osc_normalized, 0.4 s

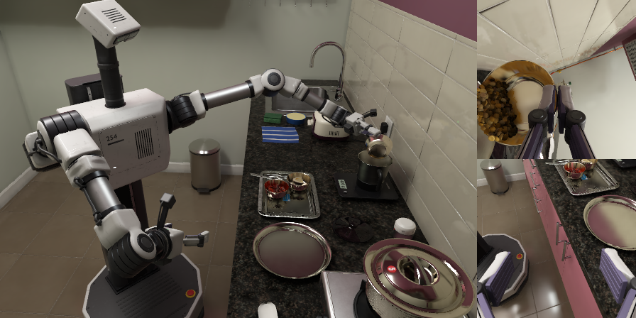R 600 -83 213, -39 78 -48, 88 48 6, 90. L 636 707 241, 94 -33 8, -19 -33 92, 3. Camera 1173 -418 801, -65 57 -50, 66 76 0

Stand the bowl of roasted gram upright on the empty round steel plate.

[0.000, 0.000, 0.000, 0.000, 0.000, 0.000, -0.88, 0.066, -0.120, -0.005, 0.315, 0.188, 0.000, 1.00]
